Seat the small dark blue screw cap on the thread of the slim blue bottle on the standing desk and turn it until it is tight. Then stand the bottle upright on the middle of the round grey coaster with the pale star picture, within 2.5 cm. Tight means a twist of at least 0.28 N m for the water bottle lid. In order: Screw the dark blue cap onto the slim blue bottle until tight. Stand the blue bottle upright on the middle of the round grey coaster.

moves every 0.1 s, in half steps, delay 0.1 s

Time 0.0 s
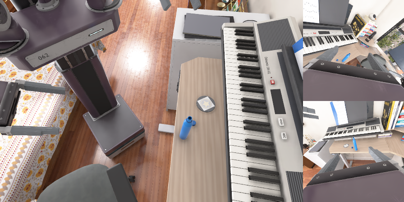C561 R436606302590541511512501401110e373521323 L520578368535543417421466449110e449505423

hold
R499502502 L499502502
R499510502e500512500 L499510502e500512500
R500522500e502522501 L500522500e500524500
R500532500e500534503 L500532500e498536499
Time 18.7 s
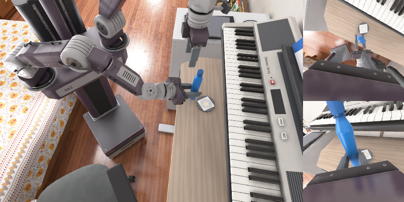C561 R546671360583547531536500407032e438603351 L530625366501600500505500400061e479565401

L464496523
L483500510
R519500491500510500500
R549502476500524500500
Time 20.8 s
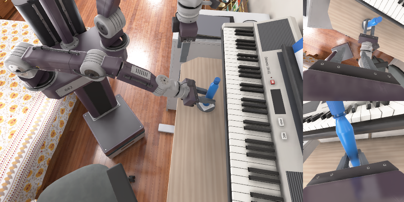C561 R563677353588547507508500400032e443624357 L524625370500600500505500400061e471561406

hold
R497498500
hold
hold
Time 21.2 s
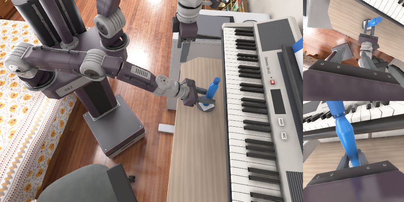C561 R563677353588547507508500400032e443624357 L524625370500600500505500400061e471561406

hold
R496498499500500500528
hold
hold
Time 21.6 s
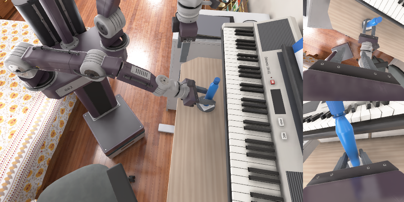C561 R563678353588547507508500400058e443624357 L524625370500600500505500400061e471561406

hold
R494496501500500500508
R489496502
R480494500
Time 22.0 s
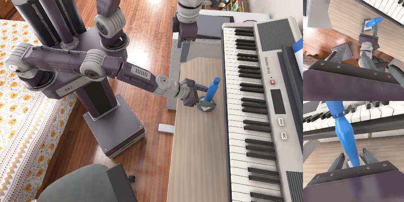C561 R563677353588547507508500400068e443624357 L524625370500600500505500400061e471561406

R468492500
R458488497
R446482496
R436476496
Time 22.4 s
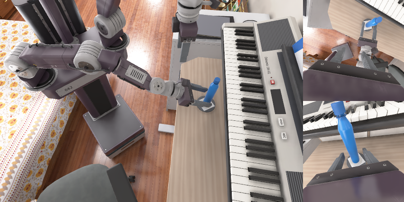C561 R557676353588547507507500400068e442614357 L524625370500600500505500400061e471561406

R434470497
R437466499
R447466499
R458470500
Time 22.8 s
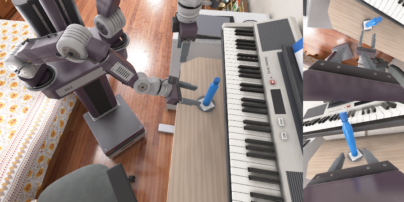C561 R544669351588547506507500400068e437597356 L523625370500600500505500400061e471561406

R470476501
R480482500
R489490502
hold
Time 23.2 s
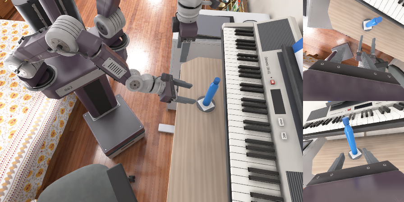C561 R538665351588547507507500400068e433590356 L524625370500600500505500400061e471561406

hold
hold
hold
hold
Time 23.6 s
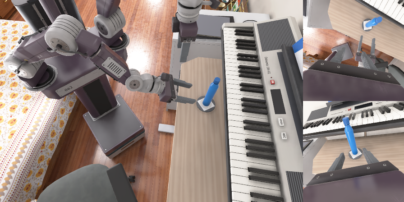C561 R538665351588547507508500400068e432589356 L524625370500600500505500400061e471561406

hold
hold
hold
hold
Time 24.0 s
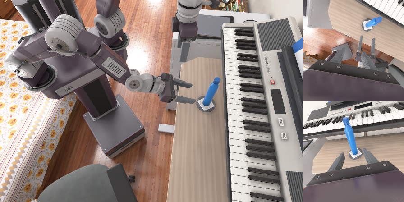C561 R538665351588547507508500400068e432589356 L524625370500600500505500400061e471561406

done
